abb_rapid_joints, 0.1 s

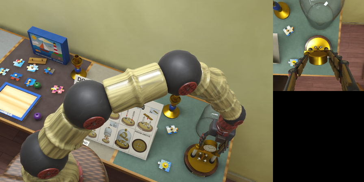R joints 62 35 32 75 5 35 122, 351 -569 168, 6 -1 -100, -14 -99 0, 71. Torso joints 388. Base. Camera -265 -241 1245, 61 3 -79, 15 -98 9
MoveAbsJ [61.8,35.1,32.4,74.8,5.0,35.5,122.2], vmax, fine, tool0;
g_MoveTo 70.8;
Set_torso [387.9];
Set_base [0.0,0.0,0.0];

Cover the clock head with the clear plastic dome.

MoveAbsJ [61.8,34.4,32.2,75.2,4.9,35.9,122.4], vmax, fine, tool0;
